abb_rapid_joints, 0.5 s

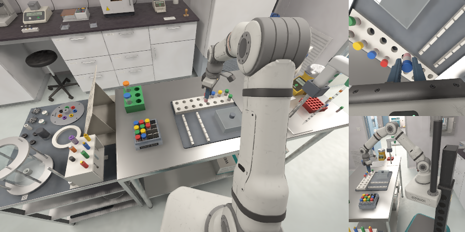R joints -13 35 92 0 53 -58, 624 132 133, 0 0 -100, -95 32 0, 21. Torso joints 554. Base. Head 13 51. Camera -2 167 699, 61 14 -78, 23 -97 0
MoveAbsJ [-13.2,35.0,92.2,-0.1,52.6,-57.9], vmax, fine, tool0;
g_MoveTo 21.3;
Set_torso [553.9];
Set_base [0.0,0.0,0.0];
Set_head [13.0,51.0];

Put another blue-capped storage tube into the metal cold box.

MoveAbsJ [-25.1,28.2,103.5,-0.1,48.5,-46.6], vmax, fine, tool0;
g_MoveTo 16.4;
Set_base [0.2,0.0,0.0];
